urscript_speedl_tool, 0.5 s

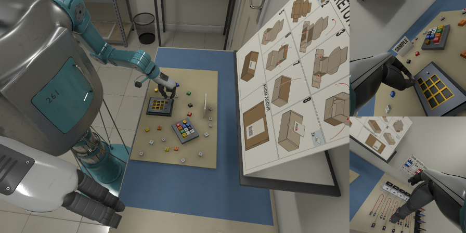R -142 289 68, 0 100 0, 95 0 -32, 96, tips 15 -12 123, 21 106 124, 4 106 125. L -54 760 632, 1 100 0, -99 1 13, 1, tips 15 -35 124, 16 -59 126, 6 -44 64. Base. Camera 818, -3 83 56, 100 3 0

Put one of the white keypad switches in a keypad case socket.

speedl(in_tool([0.000, 0.000, 0.000, 0.00, 0.00, 0.00]), a=5) # right
rq_move(0) # right
set_thumb([0.000, 0.000, 0.000]) # right
set_index([0.000, 0.000, 0.000]) # right
set_middle([0.000, 0.000, 0.000]) # right
speedl(in_tool([0.018, 0.013, 0.004, -0.01, 0.00, -0.06]), a=5) # left
rq_move(255) # left
set_thumb([0.000, 0.000, 0.000]) # left
set_index([0.000, 0.000, 0.000]) # left
set_middle([0.000, -0.002, -0.003]) # left
set_base([0.000, 0.000, 0.000])
